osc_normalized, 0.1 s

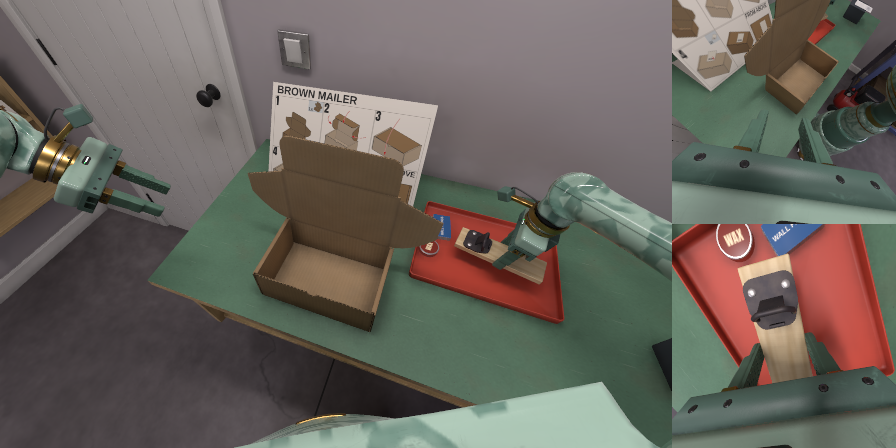R 411 -446 66, 11 11 -99, 74 -67 1, 57. L 504 239 261, 0 -74 -67, -100 0 1, 44. Base. Camera 102 -12 635, 62 -9 -78, -15 -99 0

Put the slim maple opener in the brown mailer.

[-0.102, 0.107, -0.011, -0.015, 0.009, -0.002, 0.14, 0.000, 0.000, 0.000, 0.000, 0.000, 0.000, 0.20, 0.000, 0.000, 0.000]
